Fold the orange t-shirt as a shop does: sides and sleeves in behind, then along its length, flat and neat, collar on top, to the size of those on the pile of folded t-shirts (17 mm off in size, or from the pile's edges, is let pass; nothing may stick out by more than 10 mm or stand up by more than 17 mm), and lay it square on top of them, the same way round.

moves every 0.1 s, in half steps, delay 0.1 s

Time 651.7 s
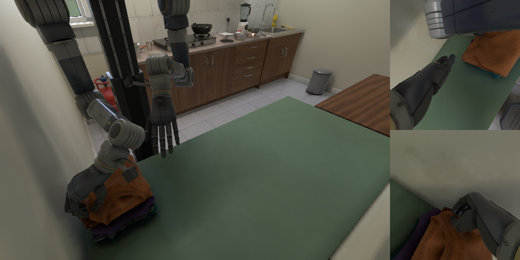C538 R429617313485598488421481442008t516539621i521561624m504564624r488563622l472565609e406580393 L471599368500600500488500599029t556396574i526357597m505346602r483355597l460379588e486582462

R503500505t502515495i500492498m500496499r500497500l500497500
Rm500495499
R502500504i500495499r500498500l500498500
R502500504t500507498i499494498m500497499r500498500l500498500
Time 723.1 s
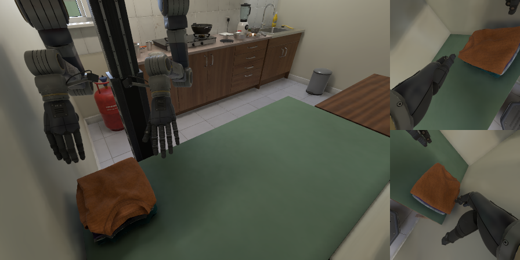C538 R409591352481598505551514415096t515488623i521603625m504606625r487607622l472604602e377577430 L471599368501600501488499599030t557397574i527357597m504347602r483355597l460377585e484583461

R501500501500504500500 Lt494498500
R503500500500508500500 Lt498499500
R507498498500512497500 Lt502501500
R508498497500516497500 Lt503501500
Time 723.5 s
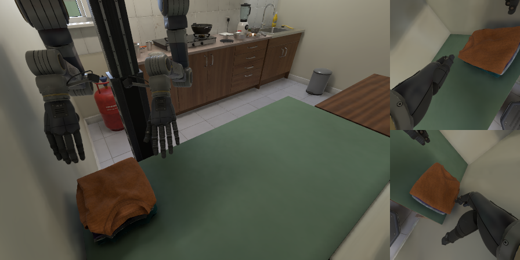C538 R409592352481598506549514414096t515488623i521603625m504606625r487607622l472604602e377577430 L471600368501600501488499599028t552395574i527357597m504347602r483355597l460377585e484583462

R512500495500520497500
R514500493501526496500
R515500492501528496500
R514502491500526497500
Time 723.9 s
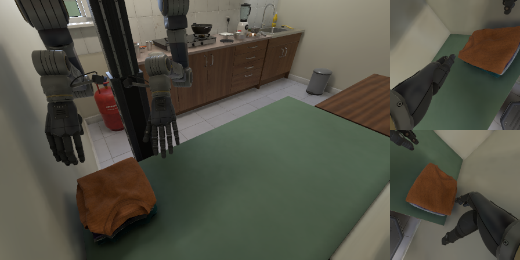C538 R412592350485599509535513407096t515488623i521603625m504606625r487607622l472604602e378578427 L471600368501600501488499599029t555396574i527357597m504347602r483355597l460377585e484583462

R514502491500526497500
R514502491501526496500
R512502489501526496500
R512502489501528496500
